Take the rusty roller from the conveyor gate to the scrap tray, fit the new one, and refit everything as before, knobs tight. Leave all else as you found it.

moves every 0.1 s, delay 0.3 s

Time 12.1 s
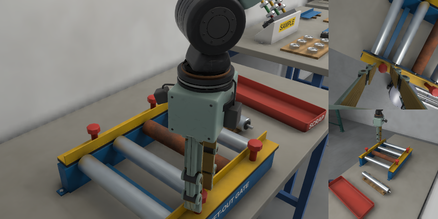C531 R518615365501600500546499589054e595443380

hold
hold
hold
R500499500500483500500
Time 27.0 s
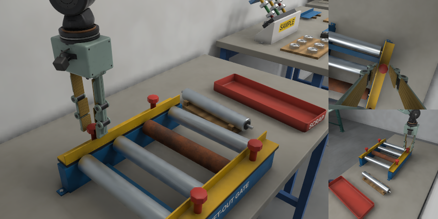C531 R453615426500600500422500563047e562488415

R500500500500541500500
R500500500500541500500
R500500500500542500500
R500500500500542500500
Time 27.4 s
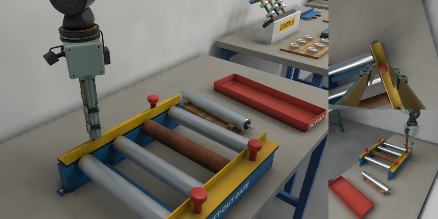C531 R453615426500600500474500597047e562488415

R500501500500541500500
R500500500500541500500
R500499500500542500500
R500500500500542500500
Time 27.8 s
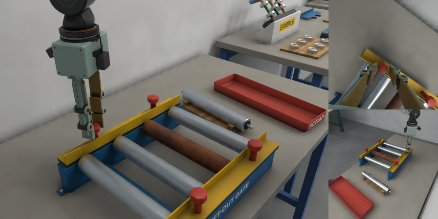C531 R453615426500600500535500594047e562488415

R500500500500541500500
R500500500500542500500
R500500500500542500500
R500500500500542500500
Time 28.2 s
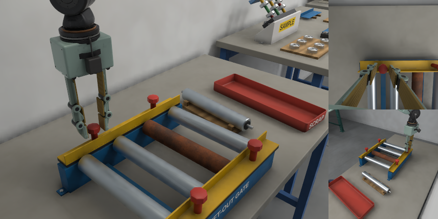C531 R453615426500600500583500556047e562488415

R500500500500542500500
R500500500500541500500
R500500500500541500500
R500500500500542500500
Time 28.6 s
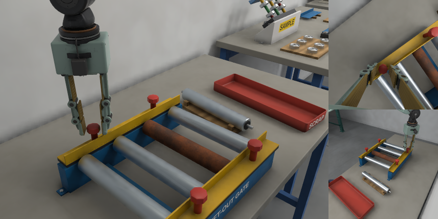C531 R453615426500600500600500497047e562488415

R500500500500542500500
R500500500500536500460
R500500500500521500460
R500500500500502500460
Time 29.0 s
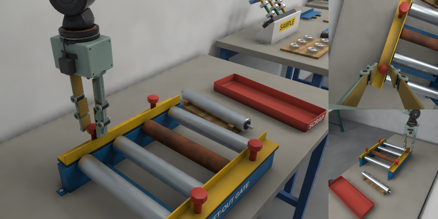C531 R453615426500600500580500440047e562488415

R500499500500480500462
R500499500500465500500
R500499500500458500500
R500499500500458500500
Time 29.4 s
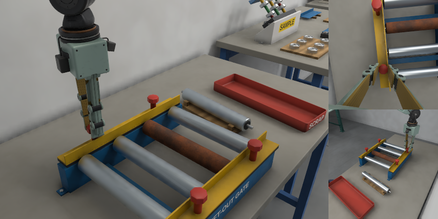C531 R453615426500600500557500418034e562488415

R500500500500458500500
R500500499500458500500
R500500499500458500500
R501500499500458500500
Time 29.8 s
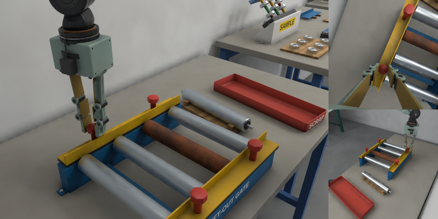C531 R453615426500600500592500460034e562488415

R501500500499458500500
R501500500499458500500
R501500500500458500500
R501500499500459500500
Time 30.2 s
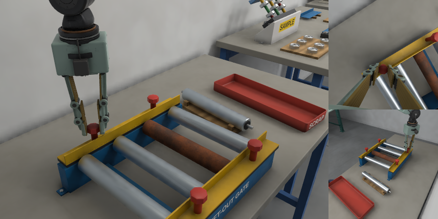C531 R453615426500600500598500521034e562488415

R501500499500459500500
R502500499500458500500
R502500500500458500500
R502500500500458499500
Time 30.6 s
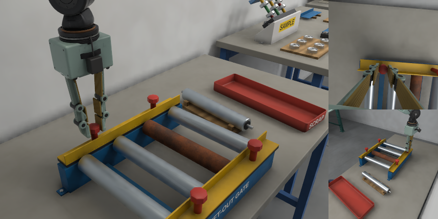C531 R452615426500600500567500574034e562488415

R502500500500458499500
R502500500500458499500
R502500500500458499500
R502500500500458499500
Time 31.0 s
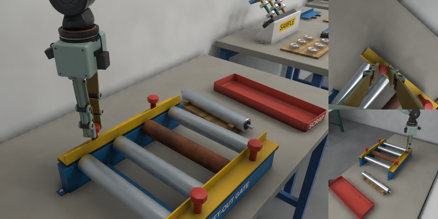C531 R452615426500600500511500599034e562488415

R502500501500459499500
R502500501500459499500
R502500501500458499500
R501500501500458499500
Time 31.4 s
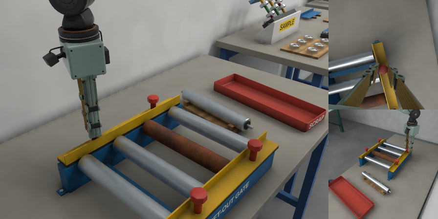C531 R452615426500600500451500587034e562488415

R501500501500458499500
R501500501500458500500
R501500501500458500500
R501500502500459499500
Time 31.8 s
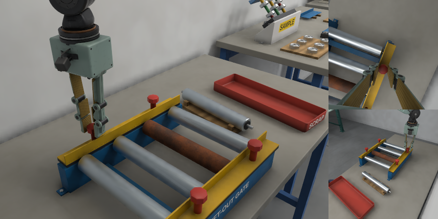C531 R452615426500600500410500543034e562488415

R501500502500458500500
R500500502500458500500
R500500501500458500500
R500500501500465500500
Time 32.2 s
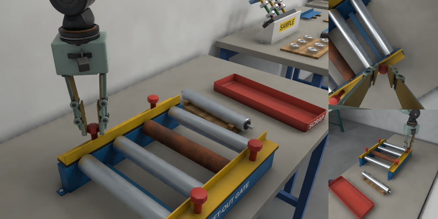C531 R453615426500600500402500483034e562488415

R500500501500480500500
hold
hold
R500500501500518500513
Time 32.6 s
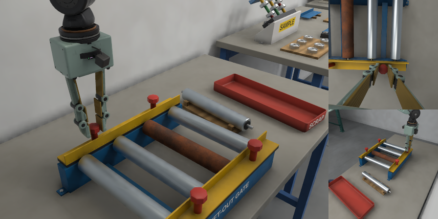C531 R453615426500600500428500431034e562488415

R500500501500535500500
R500500501500543500500
R500500501500543500500
R500501500500542500500
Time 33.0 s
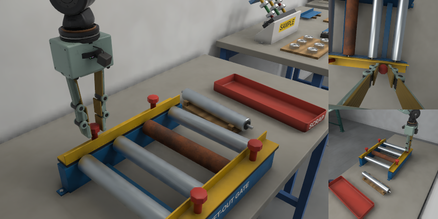C531 R453615426500600500426500433034e562488415

R500501500500541499500
R500500500500542499500
R500500500501542500500
R500499500501542500500
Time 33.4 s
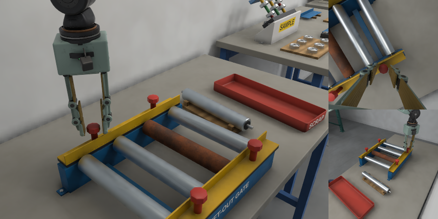C531 R453615426500600500401500489047e562488415

R500500499500542500500
R500501500500542500500
R500500500500542500500
R500499500500541500500
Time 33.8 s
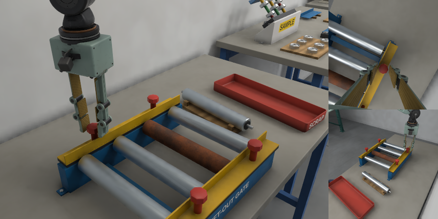C531 R453615426500600500413500549047e562488415

R500500500500541500500
R500500500500541500500
R500500500500542500500
R500500500500542500500
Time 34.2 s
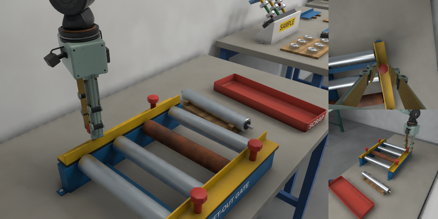C531 R453615426500600500458500591047e562488415

R500500500500542500500
R500500500500542500500
R500500500500541500500
R500500500500541500500
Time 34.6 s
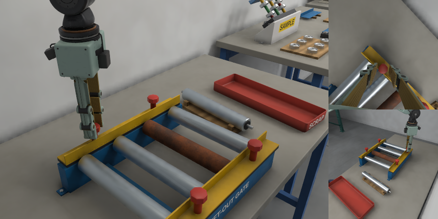C531 R453615426500600500519500598047e562488415

R500500500500542500500
R500500500500542500500
R500500500500542500500
R500501500500542500500
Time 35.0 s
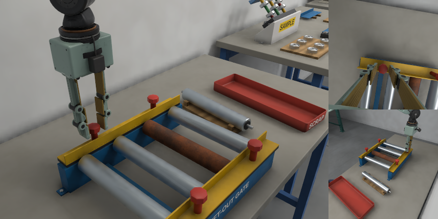C531 R453615426500600500572500569047e562488415

R500501500500542500500
R500500500500541500500
R500499500500541500500
R500500500500542500500
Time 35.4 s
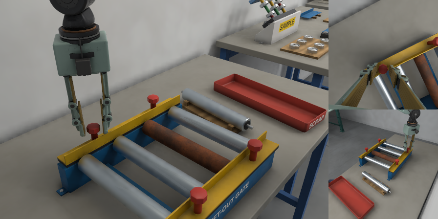C531 R453615426500600500599500514047e562488415

R500500500500542500500
R500500500500541500500
R500500500500537500460
R500500500500523500460
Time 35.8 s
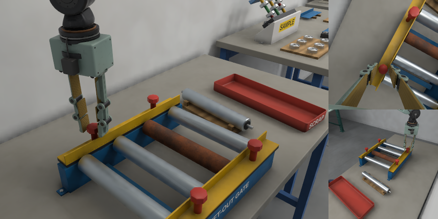C531 R453615426500600500589500454047e562488415

R500500500500505500460
R500500500500482500500
R500500500500466500464
R500500500500459500500
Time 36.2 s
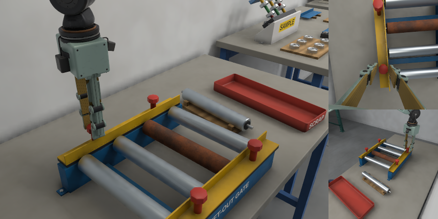C531 R453615426500600500555500417046e562488415

R500500500500458500500
R500500500500458500500
R500500499500458500500
R500500499500458500500
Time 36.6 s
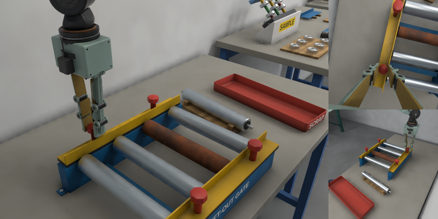C531 R453615426500600500583500445034e562488415

R501500499500458500500
R501500500500458500500
R501500500500458500500
R501500500500458500500
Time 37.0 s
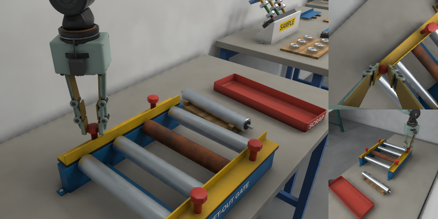C531 R453615426500600500600500504033e562488415

R501500499500458500500
R501500499500458500500
R501500500500459499500
R502500500500459499500
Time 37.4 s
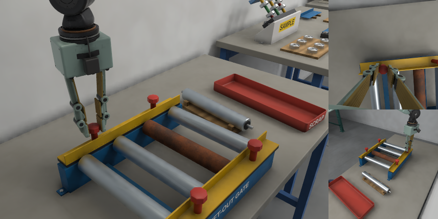C531 R452615426500600500579500561033e562488415

R502500500499458500500
R502500500500458500500
R502500500500458499500
R502500500500459499500
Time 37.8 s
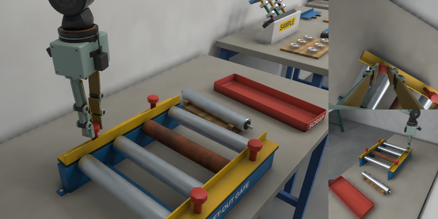C531 R452615426500600500529500596033e562488415

R502500500500458499500
R502500501500458499500
R502500501500458499500
R502500501500459499500
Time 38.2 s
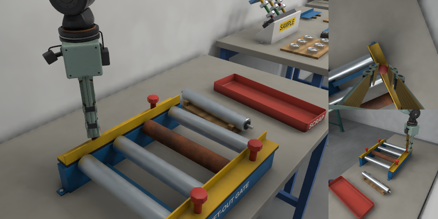C531 R452615426499600500468500595033e562488415

R501500501500458499500
R501501501500458499500
R501501501500458499500
R501501501500458500500
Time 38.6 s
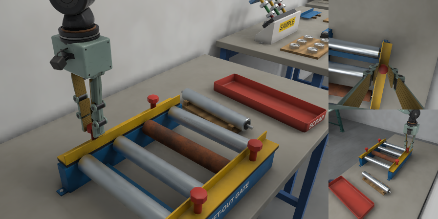C531 R452615426500600500419500558033e562488415

R501501501500459500500
R501501502500459499500
R501501502500458500500
R500501501500458500500
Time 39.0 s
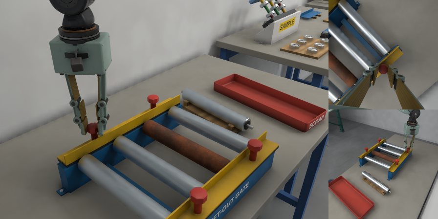C531 R453615426500600500400500500033e562488415

R500501501501458500500
R500501501500458500500
R500501501500458500500
R500501501500465500500
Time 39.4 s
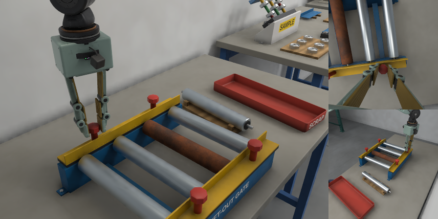C531 R453615426500600500418500442033e562488415

R500501501500481500500
R500501501500494500500
hold
hold
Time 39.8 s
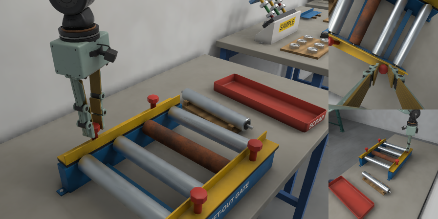C531 R453615426500600500464500407033e562488415

R500501501500518500513
R500501501501535500500
R500501501501543500500
R500500500500543500500
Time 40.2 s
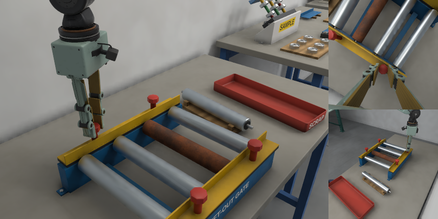C531 R453615426500600500470500405033e562488415

R500499500500542500500
R499500500500542500500
R499501499500542500500
R500500500500542500500
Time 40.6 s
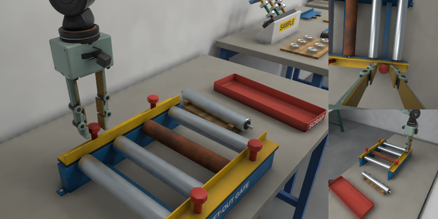C531 R453615426500600500423500436047e562488415

R500499500500541500500
R500499500500541500500
R500500500500542500500
R500500500500542500500
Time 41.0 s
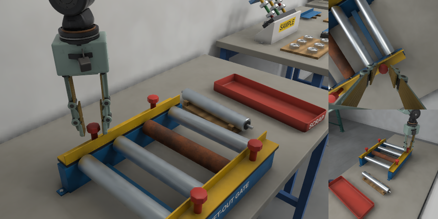C531 R453615426500600500400500492047e562488415

R500500500500541500500
R500501500500541500500
R500500500500542499500
R500500500500542499500
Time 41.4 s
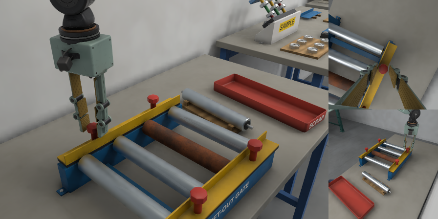C531 R453615426500600500414500552047e562488415

R500500500501542500500
R501500500501541500500
R500499499500541500500
R500501500500542500500
